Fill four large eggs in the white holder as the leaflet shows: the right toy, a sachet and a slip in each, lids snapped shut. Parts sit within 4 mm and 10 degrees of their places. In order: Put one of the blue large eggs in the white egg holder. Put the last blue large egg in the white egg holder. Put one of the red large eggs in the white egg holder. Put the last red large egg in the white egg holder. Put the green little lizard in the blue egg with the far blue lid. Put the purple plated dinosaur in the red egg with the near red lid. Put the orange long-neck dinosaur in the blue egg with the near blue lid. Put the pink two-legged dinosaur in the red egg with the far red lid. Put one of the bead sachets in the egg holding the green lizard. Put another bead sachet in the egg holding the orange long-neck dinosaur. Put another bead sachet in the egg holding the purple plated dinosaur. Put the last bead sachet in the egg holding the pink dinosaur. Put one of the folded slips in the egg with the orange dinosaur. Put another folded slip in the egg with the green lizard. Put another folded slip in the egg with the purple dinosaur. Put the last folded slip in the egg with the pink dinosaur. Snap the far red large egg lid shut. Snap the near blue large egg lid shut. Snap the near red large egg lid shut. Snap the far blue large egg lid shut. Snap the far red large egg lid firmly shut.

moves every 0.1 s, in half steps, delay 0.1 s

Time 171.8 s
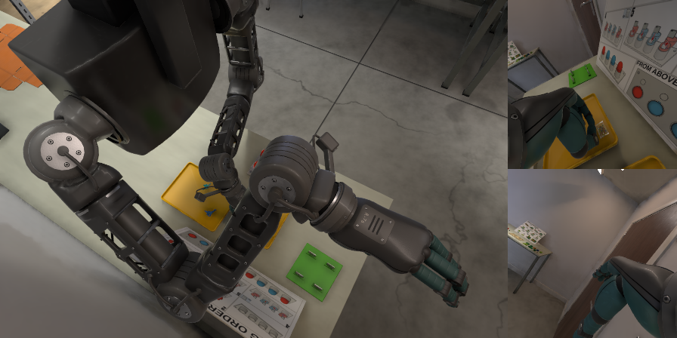C563 R547618274542587474574450454096t515488623i521606624m504606625r487607622e460662273 L475740328486599491415493552000t517460607i519448608m506457574r490459566e482694437

L495520478511500479500m500500497
L497524482507500486500t501498499m500500497r500500497
L499524490m500500497r500499498
L500520494r500499498
L500516498m500500498
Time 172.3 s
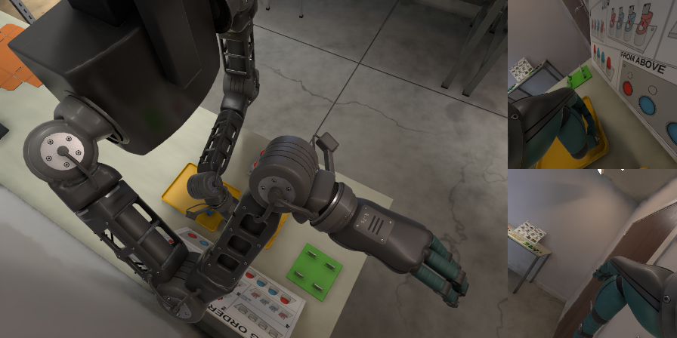C563 R547618274542587474574450454096t515488623i521606624m504606625r487607622e460662273 L474745323500600499415501553000t517460606i519449608m506456570r490459562e479695426

L500510500
hold
L504502506
L507500512
L511500517
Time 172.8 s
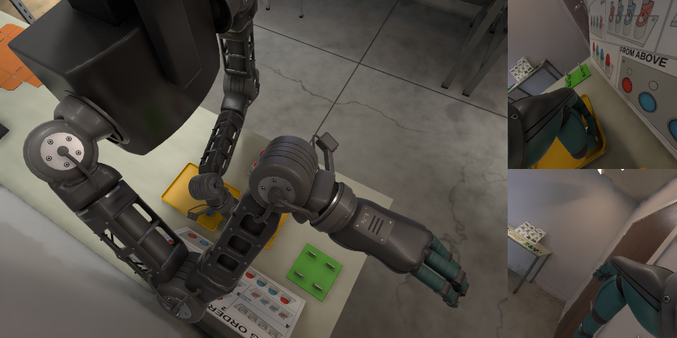C563 R547618274542587474574450454096t515488623i521606624m504606625r487607622e460662273 L475747324500600499415501553000t518460606i519449608m507456568r490458561e479695426

L513500521t500499499
L513500521
L511500519t501493496i502507496e515498517
L509500515t502486492i503512491m500500499r500500499
Lt503484490i503514489m500500497r500499497
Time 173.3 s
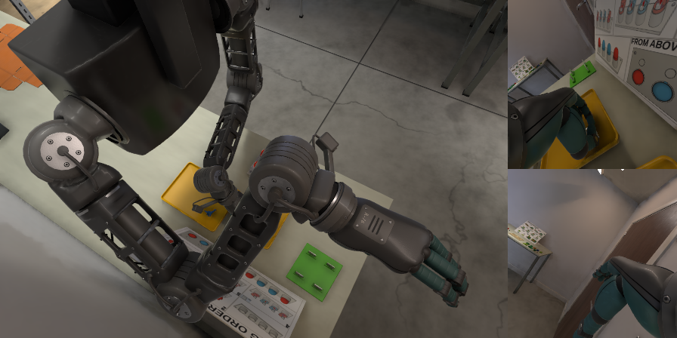C563 R547618274542587474574450454096t515488623i521606624m504606625r487607622e460662273 L477747329500600499415500553000t517461606i520450607m507456568r490458561e481695432

hold
Lt503483490i503515489m500500497r500499497
Lt504481488i504517487m500499498
L500498500t505478484i505520483m500499498r500499498
L500490500t505477483i505521482
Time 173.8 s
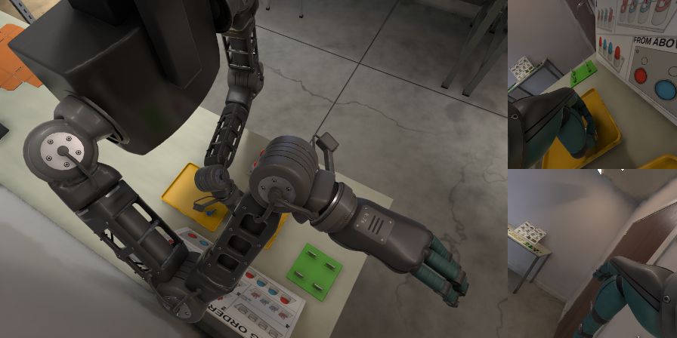C563 R547618274542587474574450454096t515488623i521606624m504606625r487607622e460662273 L478747329500600499415500553000t517459605i519450607m507456564r490457557e482695432

L502478500500504500500t505479484i505519483
L508464497498514500500t503489494i502508492m500500502r500502503
L521458489496526502500t501506499i499491499m500501504r500501505
L539462480496536504500t500516501i498482501m500501506r500503507
L554472473496544506500t500515501i498483501r500501506
